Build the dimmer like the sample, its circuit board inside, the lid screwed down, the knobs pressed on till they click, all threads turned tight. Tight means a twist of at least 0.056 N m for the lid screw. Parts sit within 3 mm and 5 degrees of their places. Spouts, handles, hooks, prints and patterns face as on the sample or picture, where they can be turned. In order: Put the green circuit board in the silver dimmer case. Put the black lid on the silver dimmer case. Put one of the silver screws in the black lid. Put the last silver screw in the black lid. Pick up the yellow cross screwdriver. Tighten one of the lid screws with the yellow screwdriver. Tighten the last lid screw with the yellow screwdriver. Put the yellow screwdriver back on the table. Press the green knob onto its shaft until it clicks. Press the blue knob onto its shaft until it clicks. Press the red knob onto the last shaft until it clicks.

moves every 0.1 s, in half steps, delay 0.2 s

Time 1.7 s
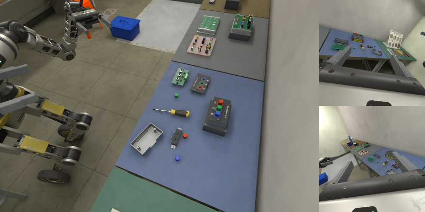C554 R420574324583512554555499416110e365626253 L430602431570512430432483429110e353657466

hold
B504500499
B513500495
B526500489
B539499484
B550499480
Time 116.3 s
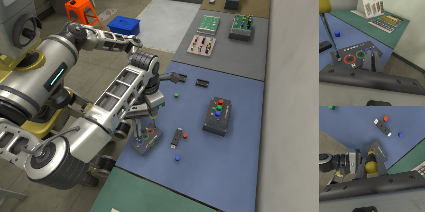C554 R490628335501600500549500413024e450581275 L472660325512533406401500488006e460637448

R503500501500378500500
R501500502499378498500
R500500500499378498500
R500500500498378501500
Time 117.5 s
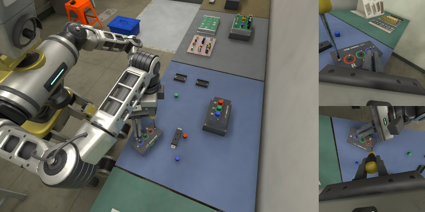C554 R490628335500600500499500600024e452588276 L472660325512533406401500488006e460637448

R500508500
R500514500500508500500
R502512499500550500500
R502506499500594500500
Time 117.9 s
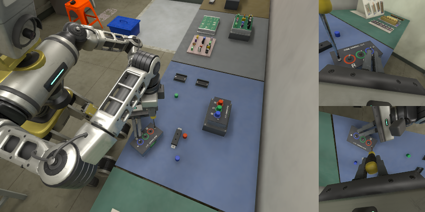C554 R490629335500600500497500600024e452588276 L472660325512533406401500488006e460637448

R502506499500616500500e496486495
R502506499500622500500
R500506500500624500500
R499506498500624500500
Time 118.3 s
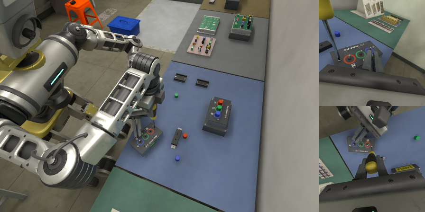C554 R490630335500600500550500587024e452587275 L472660325512533406401500488006e460637448

R499506498500624500500
R502506499500622500500
R500506500500622500500
R500506500500624500500
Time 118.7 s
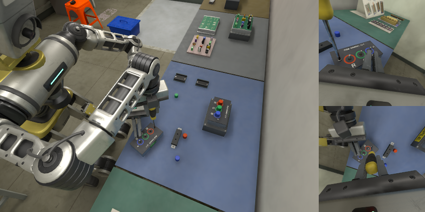C554 R489630335500600500599500515024e451585275 L472660325512533406401500488006e460637448

R499506498502624499500
R502506499500624500500
R500506500500622500500
R500506500500622500500
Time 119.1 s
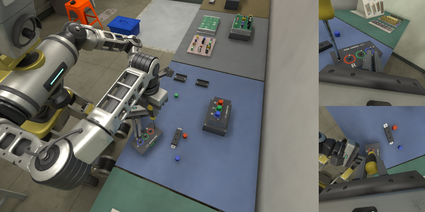C554 R489630335500600500574500433024e451583275 L472660325512533406401500488006e460637448

R500506500500624500500
R502506499501624502500e496484502
R502506499500622500500
R500506500500622500500
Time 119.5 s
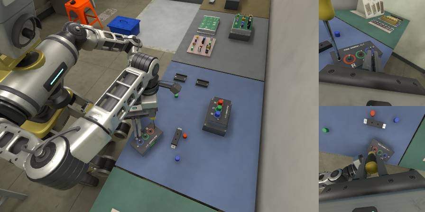C554 R489630335500600500495500400024e450581275 L472660325512533406401500488006e460637448

R500506500500624500500
R500506500500624500500
R503506501500624500500
R503504501500614500500
